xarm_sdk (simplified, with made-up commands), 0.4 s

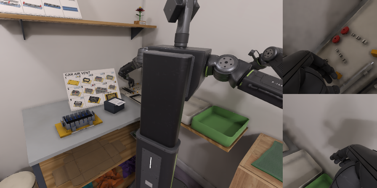R 324 -267 360, -11 51 -85, 98 18 -2, 81, tips 13 -10 103, 18 89 104, 3 90 105, -11 90 102, -24 88 86. L 473 613 48, 6 3 -100, -96 28 -5, 11, tips 13 -28 104, 20 -51 106, 6 -51 106, -8 -34 55, -18 -33 50. Base. Camera -662 -241 578, 77 49 -40, 55 -83 4
right.set_servo_cartesian([324.3, -267.5, 359.7, -178.7, -31.5, 99.7])
right.set_gripper_position(850)
right.move_thumb(12.6, -10.3, 103.3)
right.move_index(17.7, 89.0, 104.3)
right.move_middle(3.3, 89.5, 105.3)
right.move_ring(-10.5, 89.9, 102.2)
right.move_little(-23.6, 87.9, 85.7)
left.set_servo_cartesian([473.2, 612.7, 48.2, -177.0, 2.8, -106.4])
left.set_gripper_position(115)
left.move_thumb(12.5, -27.5, 104.5)
left.move_index(20.4, -50.7, 105.6)
left.move_middle(5.9, -51.4, 105.6)
left.move_ring(-8.1, -33.6, 55.0)
left.move_little(-17.8, -32.6, 49.8)
base.move(0.0, 0.0, 0.0)

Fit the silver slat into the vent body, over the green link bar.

right.set_servo_cartesian([324.3, -267.7, 359.6, -178.9, -31.6, 99.8])
right.move_thumb(12.5, -10.3, 103.3)
right.move_index(17.8, 89.0, 104.3)
right.move_ring(-10.6, 89.9, 102.2)
left.set_servo_cartesian([472.3, 611.5, 29.5, -177.0, 2.8, -106.4])
left.set_gripper_position(117)
left.move_thumb(12.6, -28.3, 104.5)
left.move_little(-17.6, -32.5, 49.8)
base.move(-0.1, -0.1, 0.0)
